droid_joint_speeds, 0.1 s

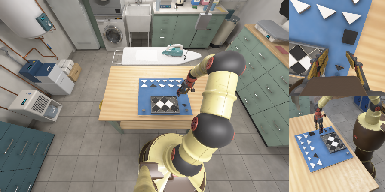R joints 19 24 33 86 2 37 -35, 582 -185 962, -1 2 -100, 24 -97 -2, 67. Torso joints 333. Base. Camera 47 188 1809, 51 0 -86, 0 -100 0

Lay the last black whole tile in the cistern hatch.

[0.05, 0.46, -0.19, -0.53, -0.04, 0.25, 0.68, 0.49, 0.000, 0.000, 0.000, 0.00]
